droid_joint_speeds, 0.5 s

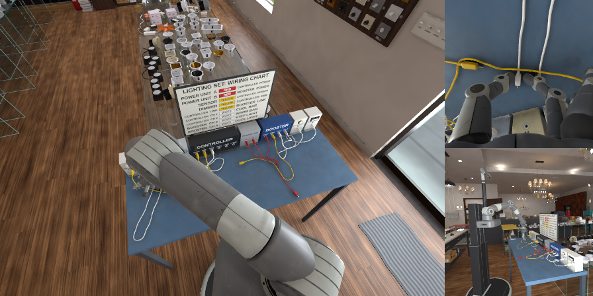R joints -62 69 -8 77 -2 41 -44, 419 517 24, 4 -3 -100, 9 100 -2, 15, tips 0 -20 176, 30 125 157, 0 19 178, -30 125 157. Torso joints 930. Base. Head 5 54. Camera 13 163 970, 58 5 -81, 9 -100 0

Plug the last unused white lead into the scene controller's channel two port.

[0.00, 0.00, 0.00, 0.00, 0.00, 0.00, 0.00, 1.00, 0.000, 0.028, -0.009, 0.000, -0.011, 0.008, 0.000, -0.039, -0.017, 0.000, -0.010, 0.009, 0.000, 0.000, 0.000, 0.000, 0.00, 0.00]
